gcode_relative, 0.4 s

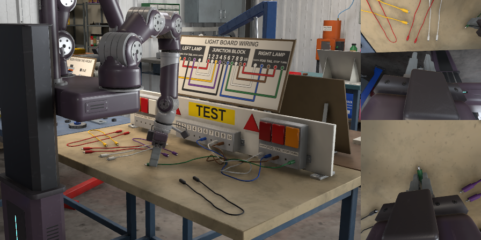R 305 -40 15, -18 16 -97, 65 76 0, 11. L 303 210 266, -18 4 -98, -25 -97 0, 21. Base. Camera -748 -1298 530, 67 71 -21, 73 -69 0

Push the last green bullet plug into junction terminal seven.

T1 G91 G1 X2.8 Y-0.9 Z39.5 A-0.2 B0.1 C-4.5 S0.0
